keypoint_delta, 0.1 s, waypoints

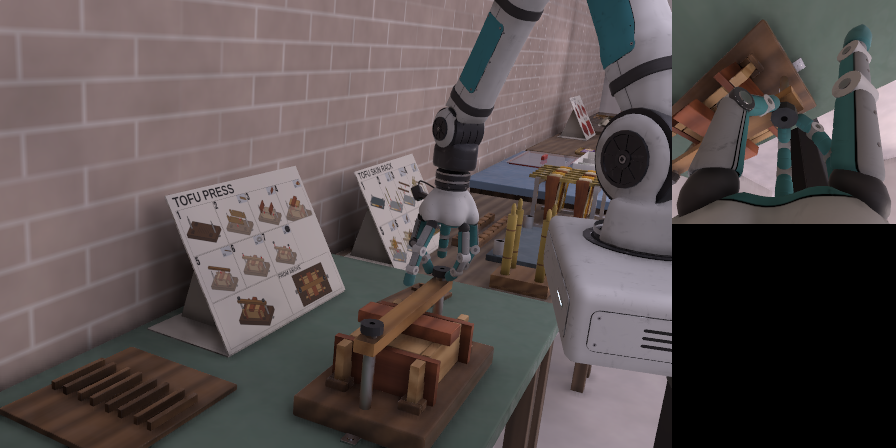R 217 395 1197, 0 100 0, 90 0 -44, 29, tips 0 -22 146, 95 -30 143, 13 18 145, -13 18 146, -90 -29 145. Base. Camera 563, 2 26 96, 100 -7 0

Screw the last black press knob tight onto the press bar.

R499500500511499520491499480t500499500i501500500m501501500r500501500l501500501 B500500500
